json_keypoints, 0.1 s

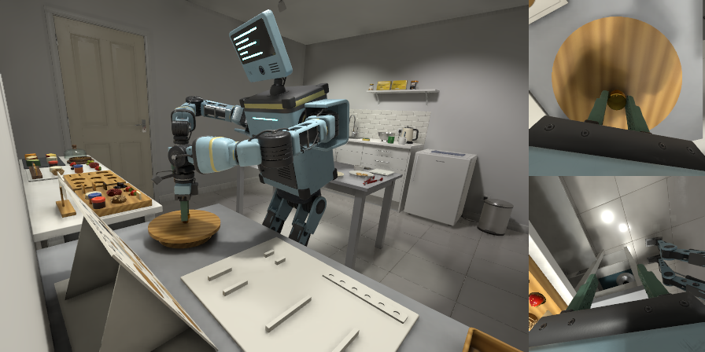R 412 -282 937, -1 0 -100, -100 -1 1, 70. L 545 90 879, 0 0 -100, -46 -89 0, 31. Base. Camera 842 880 1237, -61 -75 -25, -78 62 5
{"right": {"points": [413.0, -281.5, 1057.4, 457.1, -281.5, 937.0, 367.1, -282.0, 937.7]}, "left": {"points": [545.1, 89.7, 999.4, 533.2, 67.3, 879.4, 556.6, 112.4, 879.4]}, "base": [0.0, 0.0, 0.000]}

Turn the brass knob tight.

{"right": {"points": [413.2, -281.4, 1057.4, 457.2, -281.4, 937.0, 367.2, -281.9, 937.8]}, "left": {"points": [545.1, 89.8, 998.5, 529.6, 63.9, 878.5, 560.3, 116.3, 878.5]}, "base": [0.0, 0.1, 0.000]}
